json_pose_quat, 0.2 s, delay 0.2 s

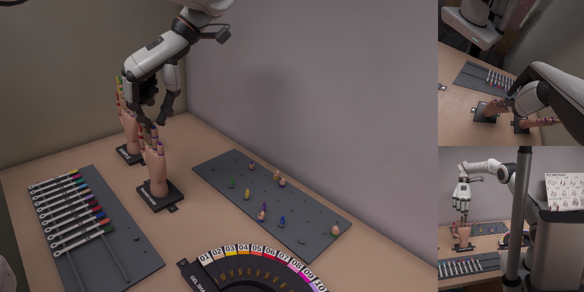R 474 386 241, -6 1 -100, -100 1 6, 1, tips 22 50 175, 23 83 177, 9 61 104, -14 57 93, -30 56 83. Base. Camera 372 -213 548, 34 77 -54, 92 -40 2
{"arm": {"position": [0.474, 0.386, 0.241], "rotation": [0.015, 0.702, -0.711, -0.024], "gripper": 0.001, "thumb": [0.022, 0.050, 0.175], "index": [0.023, 0.083, 0.177], "middle": [0.009, 0.061, 0.104], "ring": [-0.014, 0.057, 0.093], "little": [-0.030, 0.056, 0.083]}, "base": [0.000, 0.000, 0.000]}

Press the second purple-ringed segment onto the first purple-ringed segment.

{"arm": {"position": [0.501, 0.348, 0.250], "rotation": [0.001, 0.757, -0.653, -0.010], "gripper": 0.000, "thumb": [0.022, 0.048, 0.176], "index": [0.022, 0.084, 0.178], "middle": [0.009, 0.062, 0.106], "ring": [-0.015, 0.057, 0.094], "little": [-0.029, 0.056, 0.084]}}
